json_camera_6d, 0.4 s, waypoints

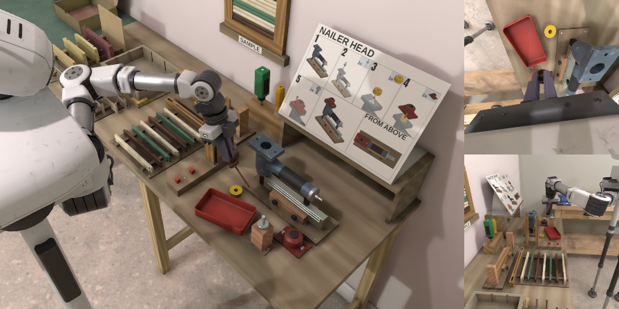R -12 2 1261, 24 79 56, 60 -58 55, 10. Base. Camera 1110, 0 -71 -70
{"arm": {"position": [-0.012, 0.002, 1.261], "rotation": [-0.762, -0.206, 0.614, 0.602, -0.575, 0.554], "gripper": 0.010}, "base": [0.000, 0.000, 0.000]}

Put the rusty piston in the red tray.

{"arm": {"position": [-0.049, 0.095, 1.318], "rotation": [-0.758, 0.063, 0.649, 0.486, -0.608, 0.627], "gripper": 0.000}, "base": [0.000, 0.000, 0.000]}
